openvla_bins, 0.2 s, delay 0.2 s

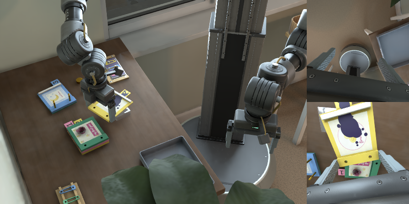R -177 29 1502, 1 69 72, 77 45 -45, 99. L 273 124 1266, 1 69 72, -98 -13 14, 110. Base. Camera 1181, -1 -69 -72

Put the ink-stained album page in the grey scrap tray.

161 142 113 130 180 181 212 128 128 128 128 128 128 255 128 128 128
